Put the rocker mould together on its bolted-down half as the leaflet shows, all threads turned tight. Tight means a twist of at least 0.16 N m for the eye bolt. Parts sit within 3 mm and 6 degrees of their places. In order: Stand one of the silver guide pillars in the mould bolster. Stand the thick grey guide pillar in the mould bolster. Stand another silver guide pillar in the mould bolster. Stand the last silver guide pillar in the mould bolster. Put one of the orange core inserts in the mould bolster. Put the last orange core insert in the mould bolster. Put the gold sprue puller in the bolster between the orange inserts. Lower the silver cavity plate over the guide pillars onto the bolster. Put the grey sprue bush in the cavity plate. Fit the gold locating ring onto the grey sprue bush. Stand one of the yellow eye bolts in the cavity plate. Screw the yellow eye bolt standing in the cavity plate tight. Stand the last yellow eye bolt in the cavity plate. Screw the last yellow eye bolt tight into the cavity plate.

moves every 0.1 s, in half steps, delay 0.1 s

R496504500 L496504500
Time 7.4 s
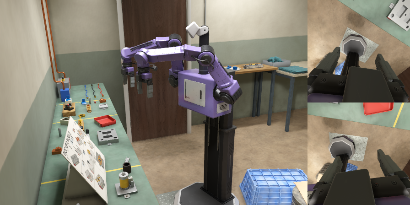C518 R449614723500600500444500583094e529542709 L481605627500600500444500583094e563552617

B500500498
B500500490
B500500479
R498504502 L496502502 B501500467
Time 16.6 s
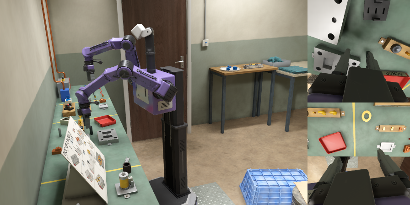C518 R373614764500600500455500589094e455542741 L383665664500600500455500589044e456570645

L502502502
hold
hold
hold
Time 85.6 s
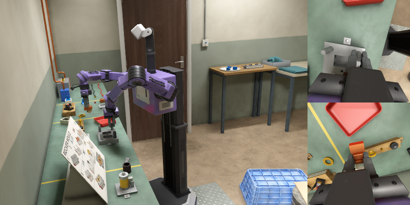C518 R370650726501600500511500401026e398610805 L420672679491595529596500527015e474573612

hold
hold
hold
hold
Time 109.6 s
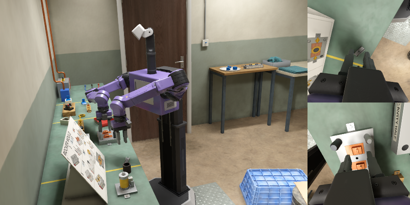C518 R412665654499600500404499473042e383626734 L447662594500600500590500544028e529576595

R414470586e478490592
R408486590e484498600
R406496592e492504600
R406500592e498504598
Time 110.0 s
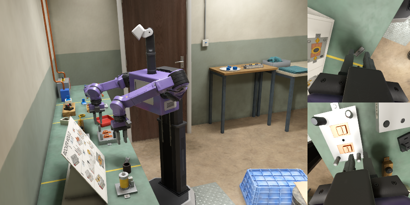C518 R397659668499600499404499473024e379625751 L447662594500600500590500544028e529576595

R406500594e506508592
R406502594
R406504594
R406510592
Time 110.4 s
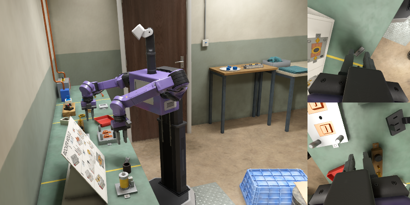C518 R383659681500600500404499473024e380625765 L447662594500600500590500544028e528576595

R408516588500500500500
R420532580
R434546566
R458550544
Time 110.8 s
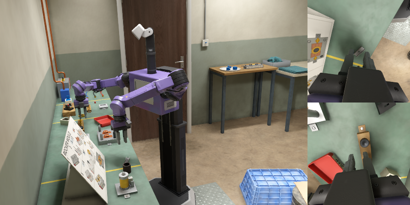C518 R366663698500600500404500473024e384623782 L447662594500600500590500544028e528576595

R478544522
R494528508
hold
hold
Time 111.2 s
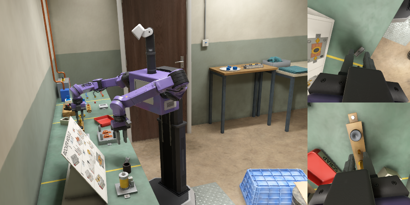C518 R362669702500600500404500472024e386624784 L447662594500600500590500544028e528576595

hold
R502516502
R502530502
R502538502
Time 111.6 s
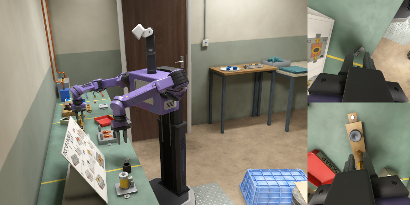C518 R362672702500600500404500473024e386625784 L447662594500600499590500544028e528576595

R502536500
R502524500
hold
hold
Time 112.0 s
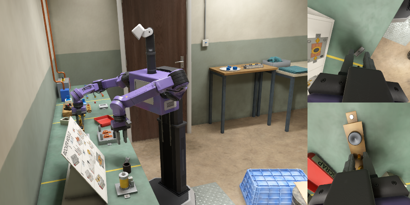C518 R362676702500600500404500473024e386626784 L447662594500600499590500544028e528576595

R504500502500502500476
hold
hold
hold
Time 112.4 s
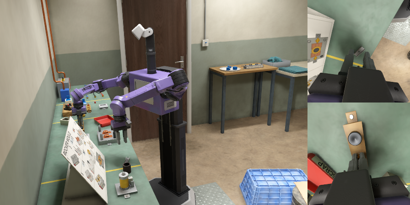C518 R362676702500600500404500473007e386626784 L447662594500600500590500544028e528576595

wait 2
R502488500
R502472500
R502454500
R506440500e488492478
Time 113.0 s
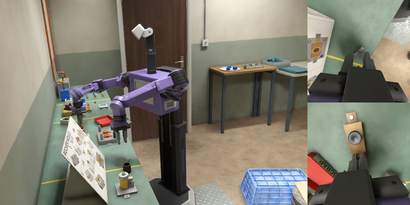C518 R362672701500600500404500473007e386624784 L447662594500600499590500544028e528576595

R520426488e484490468
R538420474e480488458
R560432456e476488444
R574452446e476496436
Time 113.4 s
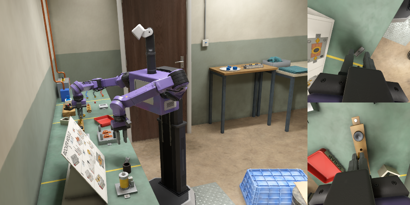C518 R366660698500600500404500473007e384621781 L447662594500600499590500544028e528576595

R570474450
R552488462
R530496480
R514500492
